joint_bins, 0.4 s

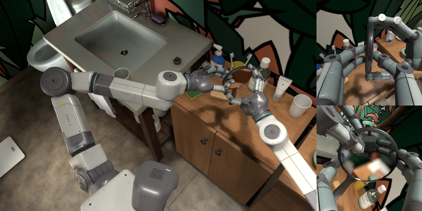R joints 112 38 -94 101 -21 -4 163, 686 92 369, 50 86 -1, 64 -37 67, 107, tips 0 -64 146, 12 60 147, -12 59 147. L joints -14 123 44 132 42 -29 172, 658 119 381, 82 -48 -31, -50 -87 1, 11, tips 0 14 146, 12 -14 146, -12 -14 146. Torso joints 131. Camera 136 -139 1092, 33 44 -83, 68 -72 -12

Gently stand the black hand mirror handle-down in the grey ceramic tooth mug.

128 128 128 128 128 128 128 186 128 128 128 128 128 128 128 128 128 128 128 128 128 128 128 128 0 128 121 126 128 131 127 128 132 127 128
